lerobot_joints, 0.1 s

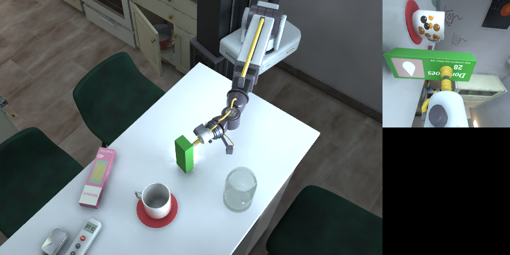R joints 58 92 31 53 -87 -32 158, 354 -669 120, 0 -100 0, 32 0 95, 0. Torso joints 691. Camera 868 -1072 1217, -43 35 -83, 63 77 0
{"j1.pos": 57.5, "j2.pos": 91.9, "j3.pos": 31.2, "j4.pos": 53.3, "j5.pos": -86.6, "j6.pos": -32.3, "j7.pos": 157.7, "grip.pos": 0, "t1.pos": 691.2}

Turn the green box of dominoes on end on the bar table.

{"j1.pos": 57.5, "j2.pos": 91.4, "j3.pos": 30.8, "j4.pos": 52.9, "j5.pos": -88.3, "j6.pos": -32.3, "j7.pos": 159.1, "grip.pos": 0, "t1.pos": 691.3}
